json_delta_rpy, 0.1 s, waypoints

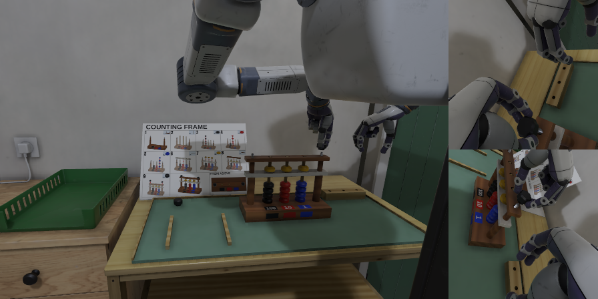R 427 -270 233, 0 0 -100, 49 87 0, 45, tips 15 17 125, 24 77 126, 7 77 125, -10 40 66, -22 39 59. L 454 -114 244, 0 0 -100, -77 64 0, 23, tips 15 -27 124, 23 -64 126, 6 -65 125, -10 -43 56, -22 -42 51. Base. Camera -254 295 411, 96 -13 -25, -13 -99 2

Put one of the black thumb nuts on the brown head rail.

{"right": {"position": {"x": 0.7, "y": -0.6, "z": 0.0}, "rotation": {"roll": -0.1, "pitch": 0.3, "yaw": -0.5}, "grip": 0.48, "thumb": {"thumb_x": 0.0, "thumb_y": -0.7, "thumb_z": 0.0}, "index": {"index_x": 0.1, "index_y": 0.9, "index_z": -0.2}, "middle": {"middle_x": 0.0, "middle_y": 0.1, "middle_z": 0.0}, "ring": {"ring_x": -0.1, "ring_y": 0.1, "ring_z": -0.4}, "little": {"little_x": 0.2, "little_y": -0.1, "little_z": -0.2}}, "left": {"position": {"x": -1.4, "y": -2.1, "z": -12.9}, "rotation": {"roll": 0.1, "pitch": 0.0, "yaw": 0.4}, "grip": 0.09, "thumb": {"thumb_x": 1.2, "thumb_y": -13.0, "thumb_z": -3.0}, "index": {"index_x": -1.0, "index_y": 7.6, "index_z": -2.0}, "middle": {"middle_x": 0.6, "middle_y": 4.9, "middle_z": -1.6}, "ring": {"ring_x": -0.2, "ring_y": 0.3, "ring_z": -0.1}, "little": {"little_x": 0.4, "little_y": 0.2, "little_z": 0.1}}, "base": {"forward": 0.0, "left": -0.6, "turn_left": 0.0}}
